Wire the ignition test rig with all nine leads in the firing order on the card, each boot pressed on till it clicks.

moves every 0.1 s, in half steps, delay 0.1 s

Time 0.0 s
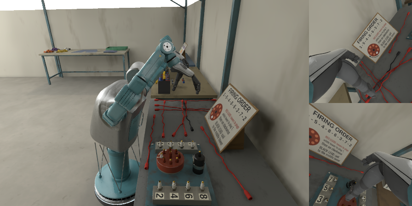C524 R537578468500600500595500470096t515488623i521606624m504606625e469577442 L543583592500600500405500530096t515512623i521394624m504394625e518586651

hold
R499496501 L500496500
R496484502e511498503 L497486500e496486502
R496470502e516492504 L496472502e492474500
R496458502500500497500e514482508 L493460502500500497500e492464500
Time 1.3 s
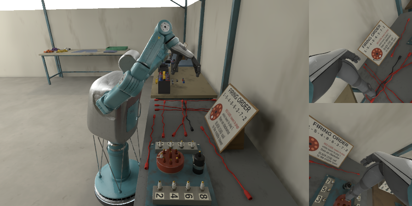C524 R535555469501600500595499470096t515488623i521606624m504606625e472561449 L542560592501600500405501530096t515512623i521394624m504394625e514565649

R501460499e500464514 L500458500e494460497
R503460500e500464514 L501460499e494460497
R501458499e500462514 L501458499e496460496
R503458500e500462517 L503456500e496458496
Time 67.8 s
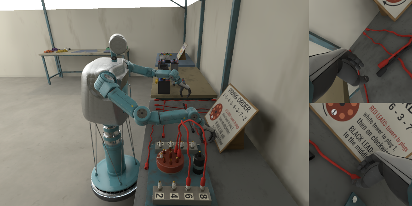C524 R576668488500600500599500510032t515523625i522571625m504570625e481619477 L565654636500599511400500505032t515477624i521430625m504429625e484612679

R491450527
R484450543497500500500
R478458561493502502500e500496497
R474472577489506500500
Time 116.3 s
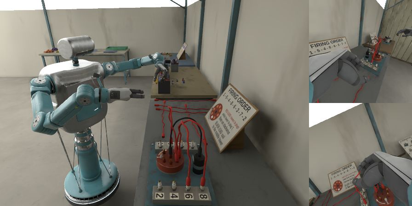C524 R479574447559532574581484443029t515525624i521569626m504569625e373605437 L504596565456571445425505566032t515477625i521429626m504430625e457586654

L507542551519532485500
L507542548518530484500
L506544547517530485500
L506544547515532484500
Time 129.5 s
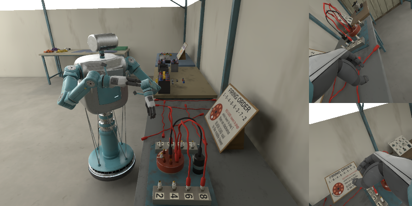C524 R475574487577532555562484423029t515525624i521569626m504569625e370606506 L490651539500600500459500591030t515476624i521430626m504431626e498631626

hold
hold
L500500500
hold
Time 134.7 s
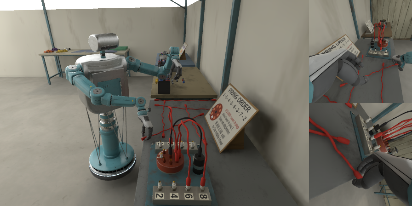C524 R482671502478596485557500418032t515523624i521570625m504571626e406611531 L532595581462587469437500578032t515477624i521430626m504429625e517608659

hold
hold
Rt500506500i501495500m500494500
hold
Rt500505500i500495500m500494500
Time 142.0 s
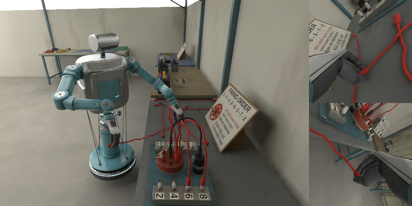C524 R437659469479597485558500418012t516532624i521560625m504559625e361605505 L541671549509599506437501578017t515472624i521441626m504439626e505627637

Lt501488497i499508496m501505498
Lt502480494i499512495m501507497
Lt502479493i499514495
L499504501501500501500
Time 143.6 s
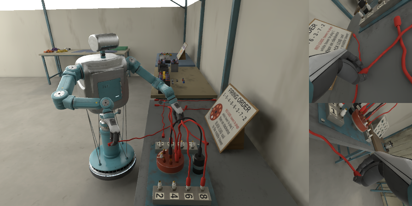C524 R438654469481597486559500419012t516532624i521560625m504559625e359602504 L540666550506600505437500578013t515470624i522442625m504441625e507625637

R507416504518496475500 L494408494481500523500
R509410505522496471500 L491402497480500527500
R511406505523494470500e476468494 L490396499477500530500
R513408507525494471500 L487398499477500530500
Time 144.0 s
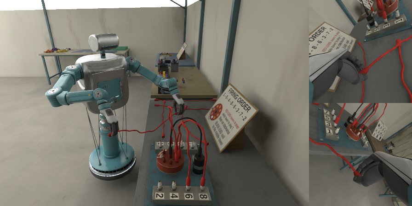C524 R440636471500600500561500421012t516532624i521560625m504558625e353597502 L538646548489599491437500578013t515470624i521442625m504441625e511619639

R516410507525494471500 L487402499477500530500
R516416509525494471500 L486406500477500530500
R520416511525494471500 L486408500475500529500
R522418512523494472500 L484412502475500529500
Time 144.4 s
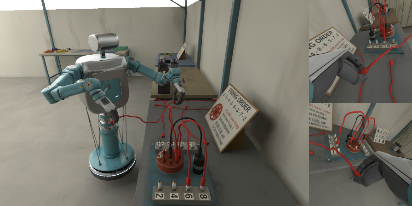C524 R444617473520596517564500424012t516532624i521561625m504558625e351593502 L534625548468591474437500578013t515470624i521442625m504442625e513615640

R523424516523494472500t499515495m500493497 L483414503477500530500
R523428516525494471500 L482418502477500530500
R524430515526496472500 L480422501478500529500
R526432516526496472500e511490500 L480426498477500528500
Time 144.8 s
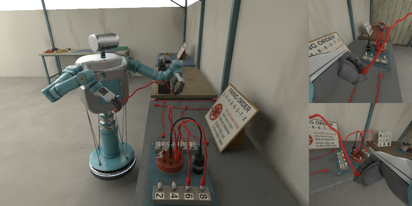C524 R450601477538586535568500426012t516532624i521561625m504558625e353591501 L530607548450577460437500578013t515470624i521442625m504442625e513613639

R526436519526494472500 L482428496475500529500
R526440522526494472500 L479432496477500530500
R529446522526494472500 L477436492477500530500
R527452520526494472500 L477440492475500529500
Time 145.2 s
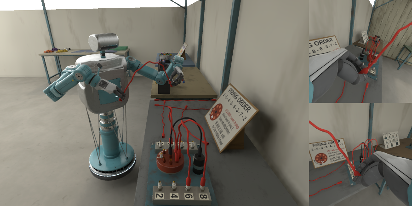C524 R456587482552569551571500429012t516532624i521561625m504558625e357591502 L525591546436557448437500578013t515470624i521442625m504442625e513613636

R528456523528494474500 L477446489475500529500
R526460525526496475500 L477452486478500529500
R529470525526496475500 L475462482478500529500
R528480523526494475500 L475472482477500528500
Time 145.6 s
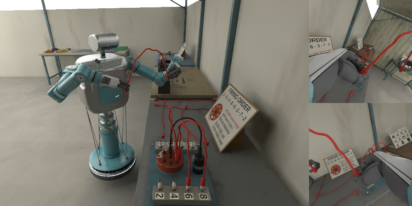C524 R462577488560547565573500432012t516532624i521561625m504558625e361594502 L520579544426533441437500578013t515470624i521442625m504442625e510617633

R523490522523494478500 L478484482479500525500
R519500518519496482500 L483494483484500520500
R512504511512498490500 L488498489490500513500t501485496i499509497
hold
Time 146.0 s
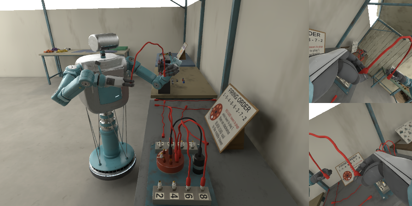C524 R467575492563527573576500435012t516532624i521561625m504558625e364600504 L515575540423512438437500578013t515470624i521442625m504442625e506622630

L500500500
Rt498515495
R500500500
B503498501
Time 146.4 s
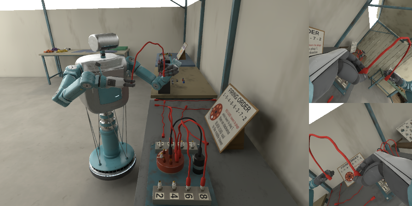C524 R467574492563526573576500435012t515532624i521560625m504559625e364600504 L515575540423511437437500578013t515470624i521442625m504441625e506623630

B510494502
B519489505
B528485507
B536481509
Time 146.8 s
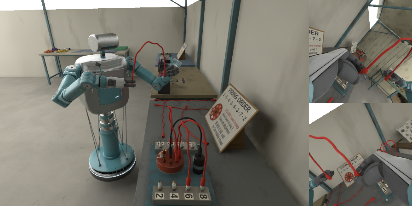C524 R469574487562526574576500435012t515532624i521560625m504559625e367600495 L517575535423511437436500577013t515470624i521442625m504441625e507623623

B543477510
B549474511
B554471513
B557470514
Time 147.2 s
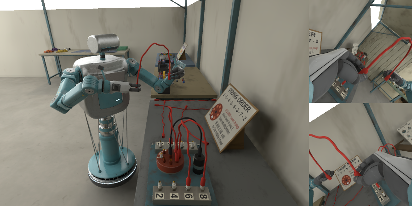C524 R478574468560526576578500438012t515532624i521560625m504559625e376600472 L525575517425511434434500575013t515470624i521442625m504441625e512623604

B559469514
B560468514
B559468514
B557470514
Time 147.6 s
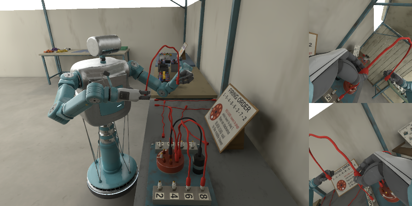C524 R491574443557526578581500441012t515532624i521560625m504559625e389600442 L535575495428511431431500572013t515470624i521442625m504441625e519623581

B553472513
B548475511
B541478510
B534481508
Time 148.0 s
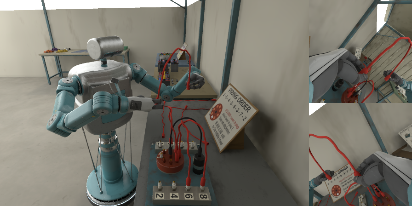C524 R504575422554526580583500444012t515532624i521560625m504559625e401600419 L546575475431511428428500569013t515470624i521442625m504441625e526623562

B527485507
B518490505
B509496502
hold
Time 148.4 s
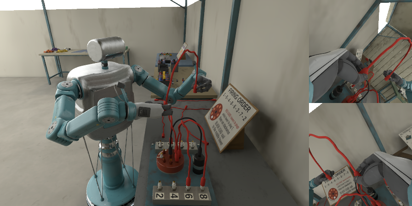C524 R510575412552526581584500446012t515532624i521560625m504559625e406600410 L551575466432511427427499568013t515470624i521442625m504441625e529623555

hold
hold
hold
hold
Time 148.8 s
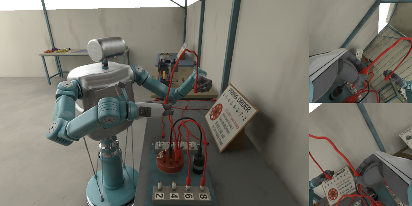C524 R509574413552526581584500446012t515532624i521560625m504559625e405600410 L551575467432511427427500568013t515470624i521442625m504441625e529623555

hold
hold
hold
hold
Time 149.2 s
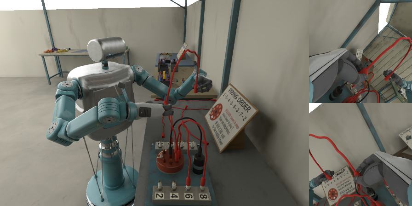C524 R509574413552526581584500446012t515532624i521560625m504559625e405600410 L551575467432511427427500568013t515470624i521442625m504441625e529623555

Rt500515496
R500504500 L500504500
R501516499497500497500 L501520499501500499500
R504534496494500494500 L503542497
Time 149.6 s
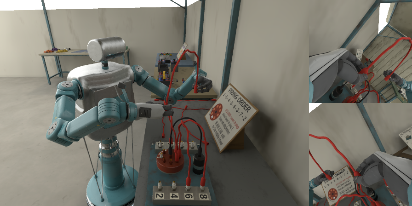C524 R510576413552526581584499446012t515532625i521560625m504559625e405601410 L551577467432511427427500568013t515470624i521442625m504441625e528623555

R504562496493500493500 L503574497501500496500
R503584494496500493500 L504596498503498494500
R501596496 L503608497
R501600499499498499500 L501612499t501483495i500511497
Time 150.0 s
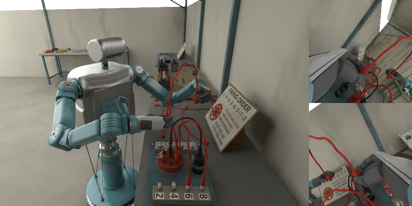C524 R510592411554527580584494446012t515532625i521560625m504559625e403611413 L552595466433514427426501567013t515470624i521442625m504441625e523632558

R501600501 L500614500t500486496i500509497m500504499
R501600501500500500500 L500612500t501484495i499511496
R501598501i500493498m501492496 L500612500t502482494i499512495m500506498
R502592504e495536520 L500610500t503480493i499513495m500507497
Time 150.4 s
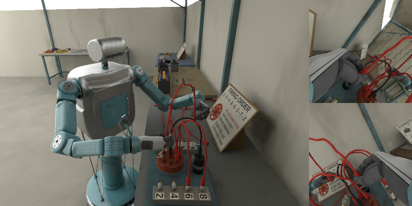C524 R510613412553527580584493446012t515532625i521560625m504559625e402622418 L552619466433514427426501567013t514469624i521442626m504441625e514641561

R506578511t501517495 L499600499
R512562519t501516495 L499584499
R518542528t501518494i500492497m500491496 L500556500
R518530528t500516495i500493498m500492497 L501532501
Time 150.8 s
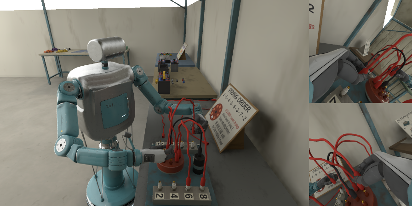C524 R513627415553527580584493446012t515532625i521560625m504559625e403627422 L552637466433514427426501567013t514469624i521442626m504441625e509645560

R515520522 L500512500
R510514515i499494498 Lt502486496i499509497m501505498
hold
hold
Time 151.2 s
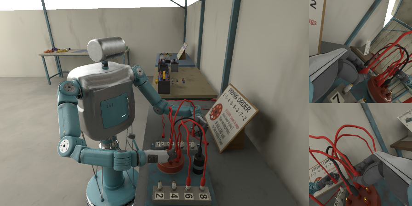C524 R515630419553527580584493446012t515532625i521560625m504559625e404629423 L552638466433514427426501567013t514469624i521442626m504441625e509645560

Lm500505498
R500500500 L500500500
hold
hold
L500500503
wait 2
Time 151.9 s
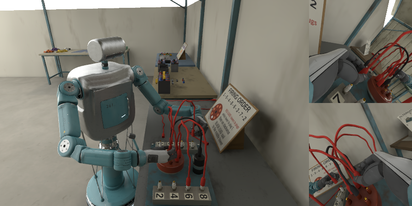C524 R515630419553527580584493446012t515532625i521560625m504559625e404629423 L552638466433514427426501567013t514469624i521442626m504441625e509645560

hold
R500512500 L500512500501500501500
R501524499 L500526503502500504500
R501536499 L500536503502500504500
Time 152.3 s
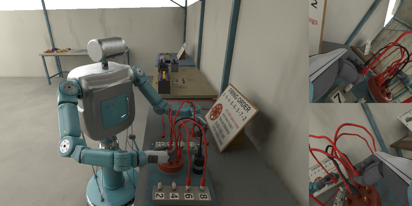C524 R515632419553527580584493446012t515532625i521560625m504559625e405630424 L552641466433514427426499567013t514469624i521442626m504441625e509645560

R501540499 L501540501502500504500
R500536500497500500500 L501536501501500501500
R500526500 L500528500
R500518500499500499500 L500520500
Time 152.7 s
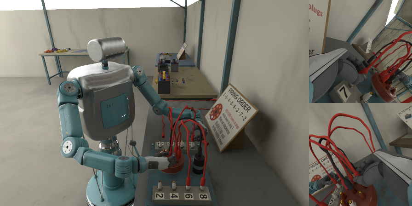C524 R515639419553528580584493446012t515532625i521560625m504559625e406632426 L552648467433513427426498567013t514469624i521442626m504441625e508646559

R500512500 L500514500499500499500
R500508500
Lt502485495
Lt502483494i499511495m500506497
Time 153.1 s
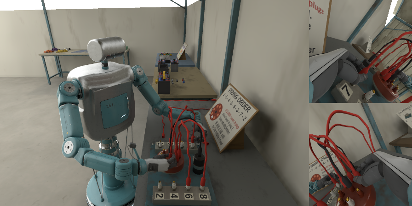C524 R515641419553527580584492447012t515532625i521560625m504559625e406633427 L552649467433513427426499568013t515469624i521442626m504441625e507646559

Lt502481494i499513495
Rt501517494i500492498m501491496 L500504500t503478492i499515494m500508496
R500506500499500499500t501519493i500491497m501490495 L500508500t503476491i499516493
R500514500497500497500 L500516500498500496500
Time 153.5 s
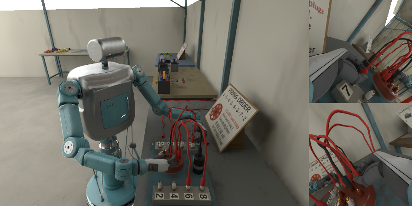C524 R515641419554527580584491447012t516533624i522560625m505559625e406633427 L552650467433513427426499567012t516469624i521442625m504442625e507646559

R500522500497500494500t500520493i499490497 L499524501497500494500t502476491
R500530500496500493500t500522492i498488496m500489495 L499530501496500496500
R500530500496500496500t500525490i498486495m500488494 L500534500498500496500i499517493
R500532500496500499500t498525490i499485494 L500534500498500496500
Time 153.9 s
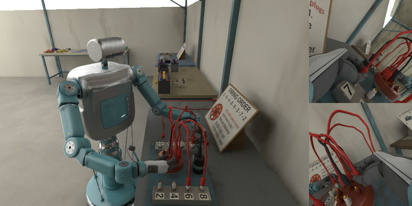C524 R515643419555526579583486447011t519534624i521561626m505558625e408634430 L552652467434512426426505567012t519468624i521441625m503442624e506646557

Ri499484494 L500526500t498477491i499518493
R500522500 Lt498477491m501507497
hold
hold
R500510500t496524490 L500510500
